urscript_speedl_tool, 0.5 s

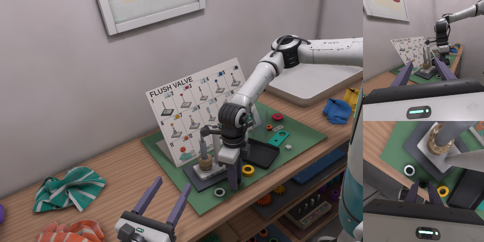R 79 648 585, 0 100 0, 50 0 86, 30. L -102 506 464, 42 0 91, 91 0 -42, 75. Base. Camera 682, -9 55 83, 99 15 0

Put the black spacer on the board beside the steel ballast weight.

speedl(in_tool([-0.001, -0.001, 0.011, 0.00, 0.00, 0.00]), a=5) # right
rq_move(173) # right
speedl(in_tool([0.000, 0.000, 0.000, 0.00, 0.00, 0.00]), a=5) # left
rq_move(106) # left
set_base([0.000, 0.000, 0.000])
